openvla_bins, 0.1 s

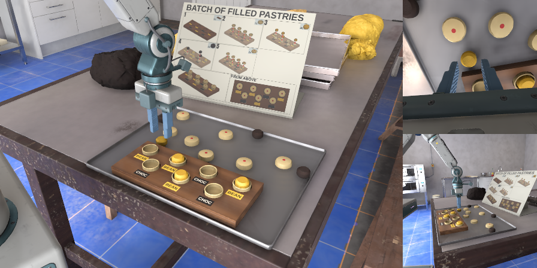R -100 -11 846, 0 86 52, 78 32 -53, 36. Base. Camera 477, 0 -85 -52

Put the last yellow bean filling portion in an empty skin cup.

128 128 128 128 128 128 83 128 128 128
